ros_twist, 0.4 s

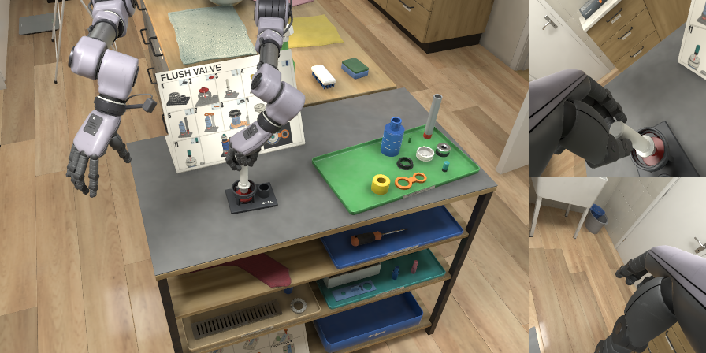R 704 -141 1159, 0 0 -100, 87 -50 0, 96, tips 15 -12 123, 26 105 124, 5 106 125, -16 106 122, -40 102 103. L 475 136 991, 0 -3 -100, -31 95 -3, 19, tips 15 -31 124, 22 -65 125, 5 -64 124, -12 -43 55, -28 -40 51. Base. Camera 1513 218 1916, -73 -2 -68, -3 100 0

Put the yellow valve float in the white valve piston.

right_twist: {linear: {x: 0.000, y: 0.000, z: 0.000}, angular: {x: 0.00, y: 0.00, z: 0.00}}
right_gripper: {position: 0.096}
right_thumb: {thumb_x: 0.000, thumb_y: 0.000, thumb_z: 0.000}
right_index: {index_x: 0.000, index_y: 0.000, index_z: 0.000}
right_middle: {middle_x: 0.000, middle_y: 0.000, middle_z: 0.000}
right_ring: {ring_x: 0.000, ring_y: 0.000, ring_z: 0.000}
right_little: {little_x: 0.000, little_y: 0.000, little_z: 0.000}
left_twist: {linear: {x: 0.001, y: -0.001, z: 0.030}, angular: {x: 0.00, y: 0.00, z: 0.00}}
left_gripper: {position: 0.032}
left_thumb: {thumb_x: 0.000, thumb_y: 0.015, thumb_z: 0.003}
left_index: {index_x: 0.000, index_y: -0.010, index_z: 0.002}
left_middle: {middle_x: 0.000, middle_y: -0.013, middle_z: 0.003}
left_ring: {ring_x: -0.001, ring_y: 0.003, ring_z: 0.017}
left_little: {little_x: 0.002, little_y: 0.005, little_z: 0.013}
cmd_vel: {linear: {x: 0.000, y: 0.000}, angular: {z: 0.000}}
